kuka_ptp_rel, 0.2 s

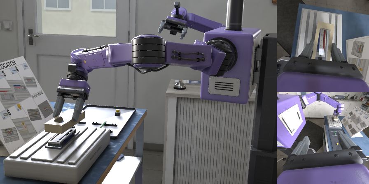R joints 141 93 58 122 136 87 -103, 356 -204 1220, -9 94 -32, 96 17 22, 94. L joints 111 65 59 100 20 128 81, 494 482 993, -6 64 -77, 100 9 0, 57. Torso joints 767. Camera -156 1518 1364, 35 -91 -23, -93 -37 2

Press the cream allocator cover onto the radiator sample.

L: PTP_REL {A1 -0.75, A2 0.86, A3 -0.05, A4 -1.38, A5 0.44, A6 -0.85, A7 0.60}
L: GRIP(47.0)
